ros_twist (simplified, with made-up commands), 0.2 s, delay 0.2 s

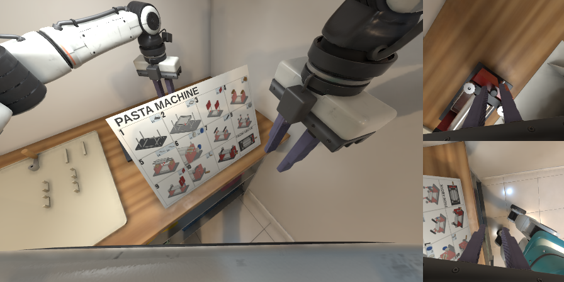R 300 -139 230, 0 0 -100, -95 -32 0, 37. L 607 154 124, 1 -1 -100, -18 -98 1, 26. Base. Camera 144 -1 489, 61 -1 -80, -2 -100 0

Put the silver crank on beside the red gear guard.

right_twist: {linear: {x: 0.000, y: 0.000, z: 0.000}, angular: {x: 0.00, y: 0.00, z: 0.00}}
right_gripper: {position: 0.037}
left_twist: {linear: {x: 0.000, y: 0.000, z: 0.040}, angular: {x: 0.00, y: 0.00, z: 0.00}}
left_gripper: {position: 0.026}
cmd_vel: {linear: {x: 0.000, y: 0.000}, angular: {z: 0.00}}
